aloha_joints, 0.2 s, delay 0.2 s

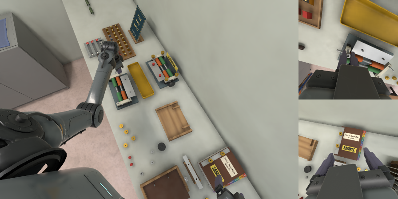R joints -34 -6 23 135 -43 -61 25, 330 -300 202, 57 0 -82, 0 -100 0, 94. L joints 16 10 33 73 1 -91 -48, 455 528 97, 0 0 -100, -22 -98 0, 14. Torso joints 595. Base. Head 42 69. Camera 202 37 902, 27 24 -93, 66 -75 0
[0.278, 0.182, 0.570, 1.267, 0.015, -1.596, -0.834, 0.15, -0.587, -0.113, 0.409, 2.364, -0.755, -1.066, 0.429, 1.00, 0.595, 0.000, 0.000, 0.000, 0.725, 1.200]

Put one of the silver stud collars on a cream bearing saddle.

[0.285, 0.187, 0.571, 1.183, 0.012, -1.520, -0.832, 0.00, -0.588, -0.113, 0.409, 2.364, -0.755, -1.066, 0.429, 1.00, 0.595, 0.000, 0.000, 0.000, 0.724, 1.200]
